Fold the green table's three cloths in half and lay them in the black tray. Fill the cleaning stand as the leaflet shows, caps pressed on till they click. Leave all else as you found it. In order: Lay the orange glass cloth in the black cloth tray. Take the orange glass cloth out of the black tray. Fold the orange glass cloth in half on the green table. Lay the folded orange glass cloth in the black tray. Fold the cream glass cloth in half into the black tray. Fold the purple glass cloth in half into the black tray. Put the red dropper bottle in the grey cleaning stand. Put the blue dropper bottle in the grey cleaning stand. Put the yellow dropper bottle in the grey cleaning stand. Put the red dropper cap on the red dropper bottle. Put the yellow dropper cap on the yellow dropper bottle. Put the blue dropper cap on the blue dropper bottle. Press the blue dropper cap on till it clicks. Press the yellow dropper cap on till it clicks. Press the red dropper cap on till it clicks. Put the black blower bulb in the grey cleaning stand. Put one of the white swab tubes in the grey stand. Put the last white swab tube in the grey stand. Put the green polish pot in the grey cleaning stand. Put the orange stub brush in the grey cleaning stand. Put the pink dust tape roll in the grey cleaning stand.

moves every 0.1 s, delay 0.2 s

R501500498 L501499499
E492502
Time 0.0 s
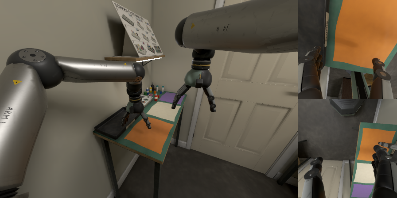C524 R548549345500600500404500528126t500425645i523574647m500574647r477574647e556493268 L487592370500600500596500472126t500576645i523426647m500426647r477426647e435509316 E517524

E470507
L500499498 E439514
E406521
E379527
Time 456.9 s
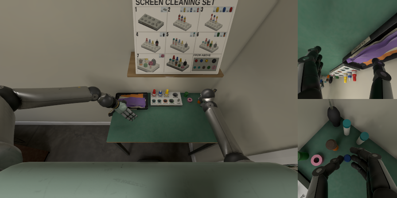C554 R613672364539586532570495429017t500482645i523514646m500517647r477516646e597627256 L467671348539589524447500585126t500575645i523426647m500426647r477426647e385566295 E500554

R465494504500487500500t500502500
R463495507501486500500i500501501m500494498
R461496509501486500500r500501500
R459496511501487500500m500495498
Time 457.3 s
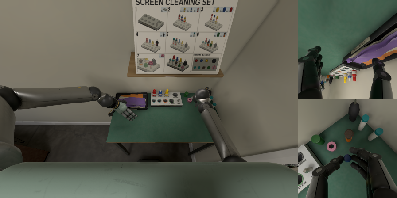C554 R598668366533586539582495443017t500482645i523514645m500517647r477515646e595628254 L467671348539589524447500585126t500575645i523426647m500426647r477426647e385566295 E500554

R460497512501487499500e493500512
R460497513501487500500e492500513
R462497512501487500500e487501512
R463496512501487500500e484501512
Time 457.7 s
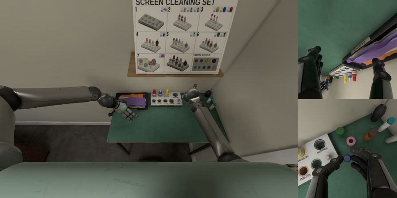C554 R580667371525585547592494461017t500481645i523515646m500516647r477516646e592629257 L467671348539589524447500585126t500575645i523426647m500426647r477426647e385566295 E500554

R462496512500487500500e483500514
R463495512500489500500
R463496513499489500500
R464496514499489501500
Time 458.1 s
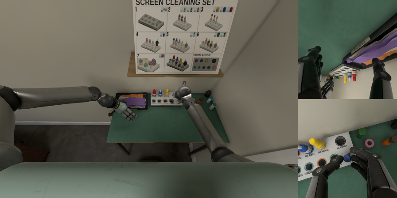C554 R563665377516585551598494480017t500481645i523515646m500516647r477516646e586629262 L467671348539589524447500585126t500575645i523426647m500426647r477426647e385566295 E500554

R463496514499489501500
R465497515500490500500
R466497517500490500500
R469498519499490500500m500496499
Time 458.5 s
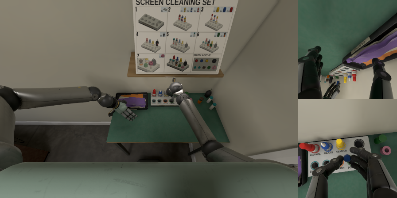C554 R546664384507585551600494496017t500481645i523515646m500516647r477516646e578628269 L467671348539589524447500585126t500575645i523426647m500426647r477426647e385566295 E500554

R473498520499491500500
R478499519499493500500
R484499515499495500500
R491499510499497501500
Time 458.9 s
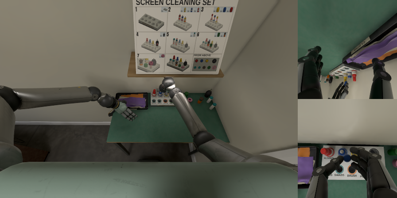C554 R533664392501586551599493510017t500481645i523515646m500517647r477516646e569625278 L467671348539589524447500585126t500575645i523426647m500426647r477426647e385566295 E500554

R497499505500498501500
R500499501m500496499
hold
hold
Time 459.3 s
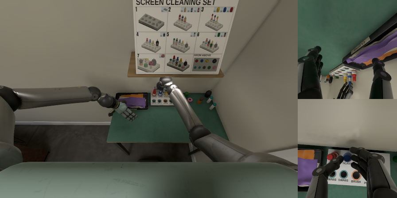C554 R529664397498587550599494515017t500481645i523515646m500517647r477516646e564621283 L467671348539589524447500585126t500575645i523426647m500426647r477426647e385566295 E500554

hold
hold
R502499499t500502499
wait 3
R502499498t500504499
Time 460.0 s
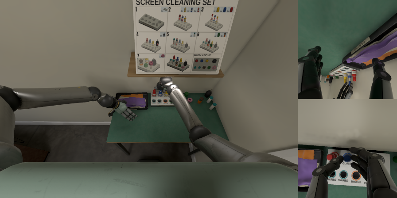C554 R529664397498587550599494515018t500481645i523515646m500517647r477516646e564622283 L467671348539589524447500585126t500575645i523426647m500426647r477426647e385566295 E500554

Re502498503
R503500498499500501500
R503501498499500502500t500503499
R502502498
R501502499
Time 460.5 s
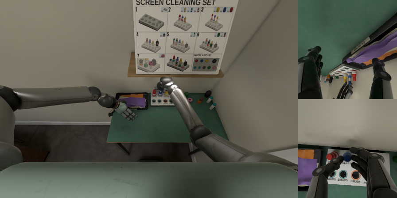C554 R530664396497587549599495515017t500482645i523515646m500517647r477516646e565622283 L467671348539589524447500585126t500575645i523426647m500426647r477426647e385566295 E500554

R501504499
R501506499
R501506499
R501504499
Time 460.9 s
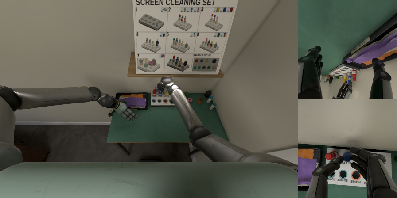C554 R530666396496587549599496515017t500482645i523515646m500517647r477516646e565622283 L467671348539589524447500585126t500575645i523426647m500426647r477426647e385566295 E500554

hold
hold
hold
R500500499
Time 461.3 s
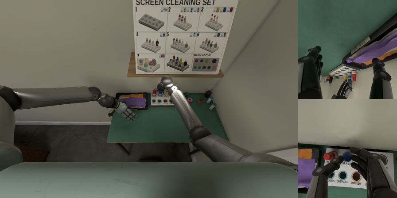C554 R530668396496587549599496515017t500482645i523515646m500517647r477516646e565622283 L467671348539589524447500585126t500575645i523426647m500426647r477426647e385566295 E500554

R500501499
R500502499
R500503499
R500503499
R500503499
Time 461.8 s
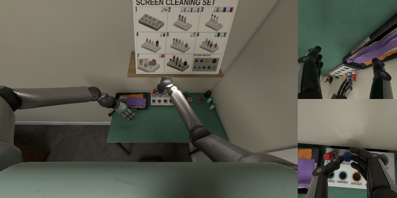C554 R530669396496587549599496515017t500482645i523515646m500517647r477516646e565622283 L467671348539589524447500585126t500575645i523426647m500426647r477426647e385566295 E500554

hold
hold
hold
R501501499499500500500t500501500m500498499
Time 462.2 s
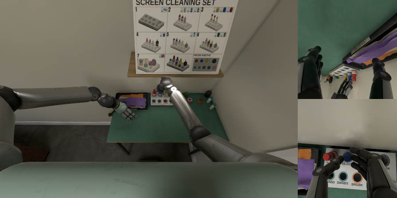C554 R529670396496587549599496515017t500482645i523515646m500517647r477516646e565622283 L467671348539589524447500585126t500575645i523426647m500426647r477426647e385566295 E500554

Rt500499500m500499500
Ri500501500m500501500r500501500
Rt500499500
Rt500499500i500502500m500501500r500502500
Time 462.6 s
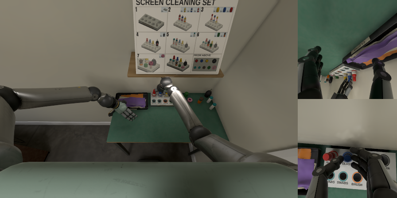C554 R529670396496587548599496515018t500481645i523515646m500518647r477516646e564622283 L467671348539589524447500585126t500575645i523426647m500426647r477426647e385566295 E500554

Rt500498500i500502500m500502500r500502500
Rt500495500i500506500m500506500r500506500
Rt500492500i500509500m500508499r500509500
Rt500489500i500512500m500510499r500512501
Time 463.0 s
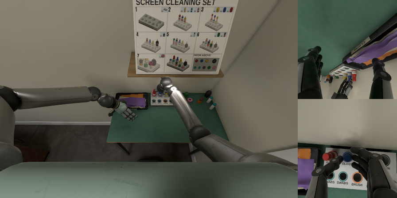C554 R529670396496588548599496515021t500480645i523517646m500519647r477518646e564622283 L467671348539589524447500585126t500575645i523426647m500426647r477426647e385566295 E500554

Rt500488500i500513500m500511499r500513501
Rt500487500i500513500m500512500r500513501
Rt500487500i500512500m500512500r500513500
Rt500490500i500509500m500509500
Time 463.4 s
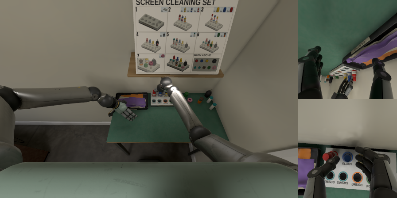C554 R529670396496588548599496515044t500469645i523530647m500530646r477531647e564622283 L467671348539589524447500585126t500575645i523426647m500426647r477426647e385566295 E500554

Rm500506500r500505500
Rm500504500
hold
hold
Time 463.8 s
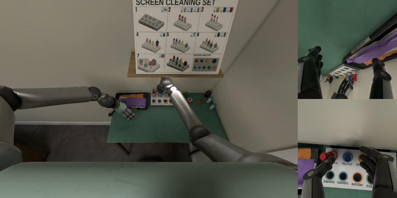C554 R529670396496587548599496515064t500459645i523540647m500540647r477541647e564622283 L467671348539589524447500585126t500575645i523426647m500426647r477426647e385566295 E500554

hold
R501497498
R501493498
R503489498
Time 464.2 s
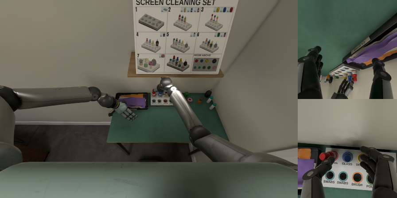C554 R529670396496588548599496515066t500458645i523541647m500542647r477541647e564622283 L467671348539589524447500585126t500575645i523426647m500426647r477426647e385566295 E500554

R505487499m500499500
R509489499501501501500
R512494500501502501500
R516498501501502500500
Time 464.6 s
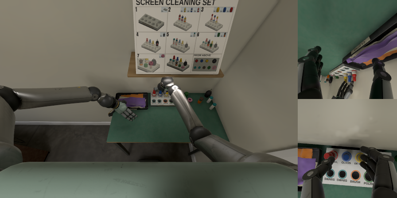C554 R531666396496587549599496515066t500458645i523541647m500542647r477541647e564622283 L467671348539589524447500585126t500575645i523426647m500426647r477426647e385566295 E500554

R518499501501503500500
R516499501501503500500
R513499501501502500500
R508499501501501500500
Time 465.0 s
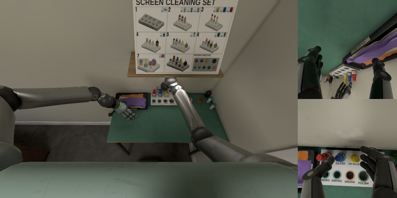C554 R537665397498587550599496511066t500458645i523541647m500541647r477541647e566623281 L467671348539589524447500585126t500575645i523426647m500426647r477426647e385566295 E500554

R503499500
hold
hold
R501499499
hold
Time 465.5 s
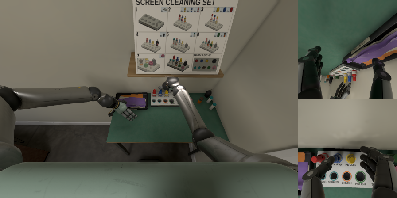C554 R540665398499586551599496509066t500458645i523541647m500541647r477541647e568623281 L467671348539589524447500585126t500575645i523426647m500426647r477426647e385566295 E500554

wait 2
R501500498500501504500
R502502498500502508500e493502497
R502505498500503512500
R503506498499503514500
R502506497499502512500
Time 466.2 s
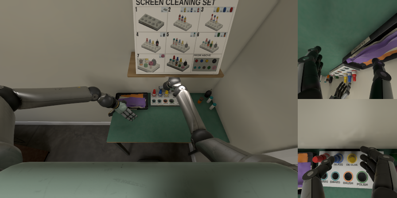C554 R540666397493586551600504507066t500458645i523541647m500541647r477541647e566624280 L467671348539589524447500585126t500575645i523426647m500426647r477426647e385566295 E500554

R501503498500502509500
hold
R501500499500500501500
hold
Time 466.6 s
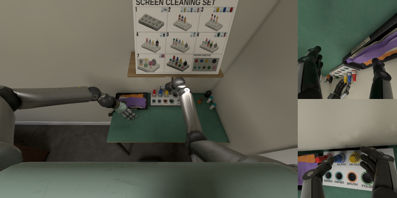C554 R540668397480584550598521504066t500458645i523541647m500541647r477541647e560625278 L467671348539589524447500585126t500575645i523426647m500426647r477426647e385566295 E500554

hold
R500500499
R500501499
R501502498
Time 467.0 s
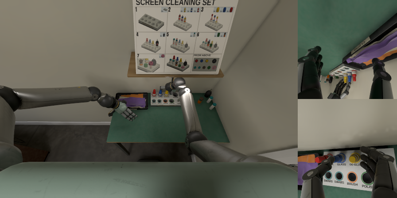C554 R540668397480584550598521504066t500458645i523541647m500541647r477541647e559625278 L467671348539589524447500585126t500575645i523426647m500426647r477426647e385566295 E500554

R501504498
hold
R501504499
Rt500502500
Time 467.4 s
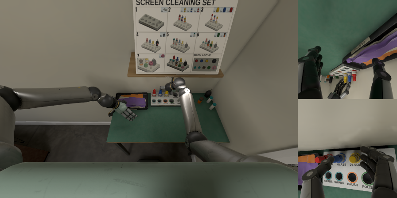C554 R540669397480584551598521504067t500456645i523541647m500541647r477541647e559625278 L467671348539589524447500585126t500575645i523426647m500426647r477426647e385566295 E500554

hold
Rt500503500
hold
Rt500504500
hold
Rt500504500
hold
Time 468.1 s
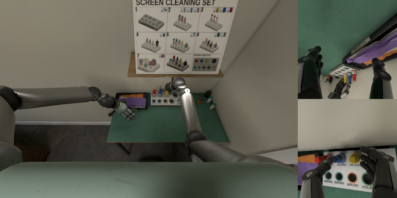C554 R540669397479584551598522504067t500456645i523541647m500541647r477541647e559625278 L467671348539589524447500585126t500575645i523426647m500426647r477426647e386567295 E500554

R502504498t500505500
R503505498
R503505498
R503506498
hold
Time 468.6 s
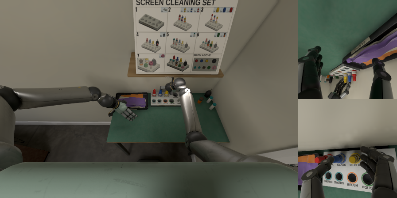C554 R541669397479584551597522504067t500456645i523541647m500541647r477541647e559625278 L467671349539589524447500585126t500575645i523426647m500426647r477426647e386566295 E500554

Rt500506501
hold
hold
Rt500507500
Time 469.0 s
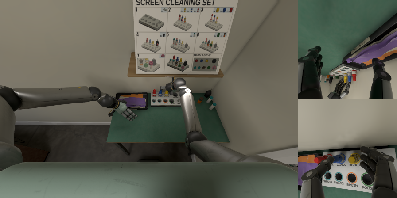C554 R541669398479583551597522504067t500456645i523541647m500541647r477541647e559625278 L467671349539589524447500585126t500575645i523426647m500426647r477426647e386566295 E500554

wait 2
R502507498t500507500
R502508498
Rt500507500
hold
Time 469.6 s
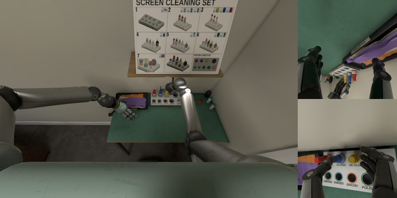C554 R541669398478583551597522504067t500457645i523541647m500541647r477541647e559625279 L467671349539589524447500585126t500575645i523426647m500426647r477426647e386567296 E500554

R501505498
R500503498t500508500
R500501498
R500499498
R500497498
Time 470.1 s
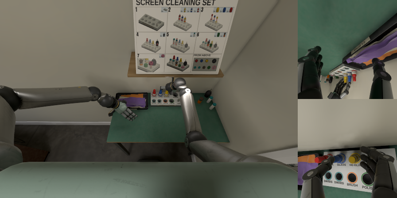C554 R541669397479584551597522504065t500458645i523541647m500541647r477541647e559625278 L467671349539589524447500585126t500575645i523426647m500426647r477426647e386566295 E500554

R501497498t500504499
R501497499t500501499
R501498499t500497500
Rt500494500
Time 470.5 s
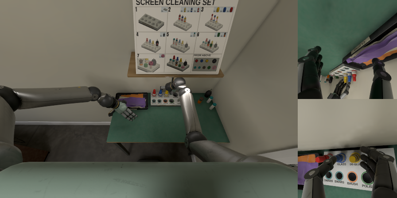C554 R541668397480584550598521504060t500463645i523541647m500541647r477541647e559625278 L467671348539589524447500585126t500575645i523426647m500426647r477426647e385566295 E500554

hold
R501499499
R506498499
R511497499
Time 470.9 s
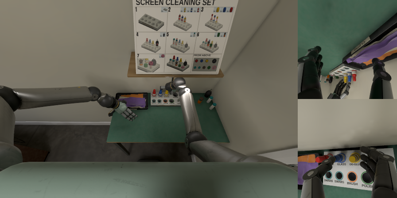C554 R541668397480584550598521504064t500459645i523541647m500541647r477541647e559625278 L467671348539589524447500585126t500575645i523426647m500426647r477426647e385566295 E500554

R517497499
R521498498
R522499498e508499503
R521500498e509499504
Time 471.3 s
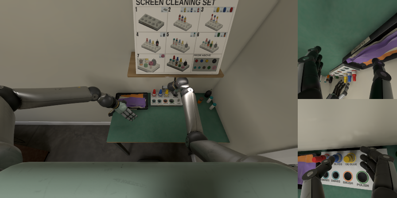C554 R546667397480584550598521504065t500458645i523541647m500541647r477541647e560625278 L467671348539589524447500585126t500575645i523426647m500426647r477426647e385566295 E500554

R517501499
R511502499
R506502499
hold
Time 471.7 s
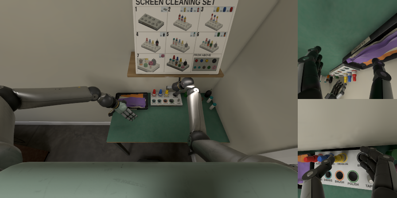C554 R554667397480584550598521504065t500458645i523541647m500541647r477541647e562625278 L467671348539589524447500585126t500575645i523426647m500426647r477426647e385566295 E500554

hold
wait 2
R500500499
R499501499
R500502499
